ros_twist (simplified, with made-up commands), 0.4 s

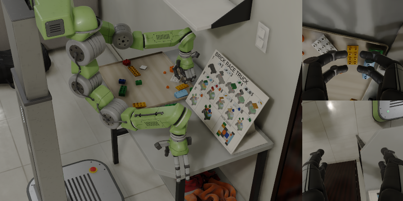R 311 -529 101, 0 0 -100, 14 99 0, 126, tips 18 -74 147, 18 74 147, -18 74 147, -18 -74 147. L 642 47 46, 0 0 -100, 19 -98 0, 23, tips 18 21 130, 18 -18 130, -18 -18 130, -18 18 130. Base. Camera -323 -1700 1439, 32 72 -61, 91 -41 0

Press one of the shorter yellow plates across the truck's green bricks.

right_twist: {linear: {x: 0.000, y: 0.000, z: 0.000}, angular: {x: 0.00, y: 0.00, z: 0.00}}
right_gripper: {position: 0.126}
right_thumb: {thumb_x: 0.000, thumb_y: 0.000, thumb_z: 0.000}
right_index: {index_x: 0.000, index_y: 0.000, index_z: 0.000}
right_middle: {middle_x: 0.000, middle_y: 0.000, middle_z: 0.000}
right_ring: {ring_x: 0.000, ring_y: 0.000, ring_z: 0.000}
left_twist: {linear: {x: 0.000, y: 0.000, z: -0.020}, angular: {x: 0.00, y: 0.00, z: 0.00}}
left_gripper: {position: 0.023}
left_thumb: {thumb_x: 0.000, thumb_y: 0.001, thumb_z: 0.004}
left_index: {index_x: 0.000, index_y: -0.008, index_z: 0.003}
left_middle: {middle_x: 0.000, middle_y: -0.008, middle_z: 0.003}
left_ring: {ring_x: 0.000, ring_y: 0.011, ring_z: 0.003}
cmd_vel: {linear: {x: 0.000, y: 0.000}, angular: {z: 0.000}}
